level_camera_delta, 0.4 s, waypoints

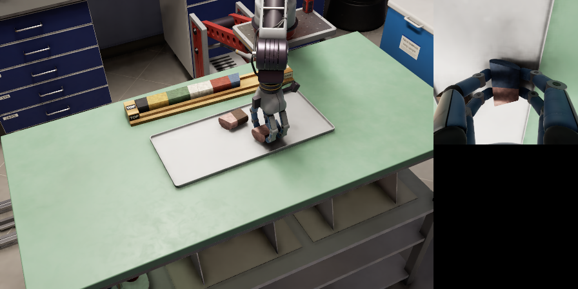R 108 909 1014, 0 100 0, 48 0 -88, 41, tips 19 -29 146, 18 28 146, -18 28 146, -18 -29 146. Camera 945, -3 69 73, 100 4 0

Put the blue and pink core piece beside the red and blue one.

R499454507500500500485t500517494i500476492m500476492r500524492
